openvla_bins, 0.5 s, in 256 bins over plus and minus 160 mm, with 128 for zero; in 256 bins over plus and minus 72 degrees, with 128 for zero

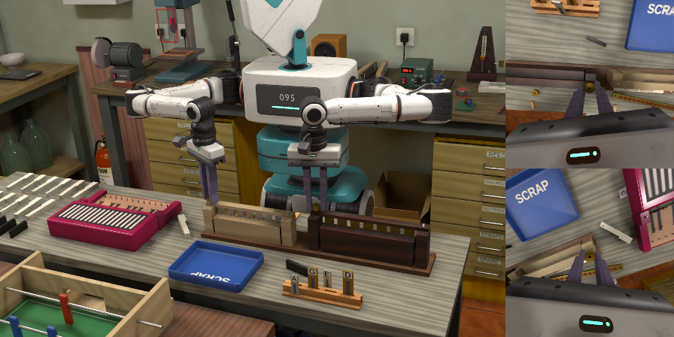R -118 79 1764, 7 91 41, -56 -30 77, 24. L 165 95 1628, 7 91 41, -97 -2 23, 25. Base. Camera 906, -8 -91 -41

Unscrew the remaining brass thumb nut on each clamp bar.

128 128 128 120 32 85 0 128 128 128 120 32 84 0 128 128 128
